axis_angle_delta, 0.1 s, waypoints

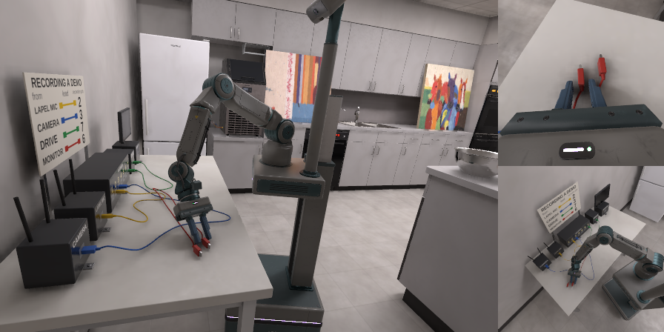R 322 523 16, -44 53 -73, 76 65 2, 27. Base. Camera 212 1207 470, -2 -96 -29, -100 -1 8

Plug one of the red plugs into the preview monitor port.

position: 0.1 0.0 0.1; rotation: -0.12 -0.06 -0.99 0.6; gripper: 0.0
base: 0.0 0.0 0.0
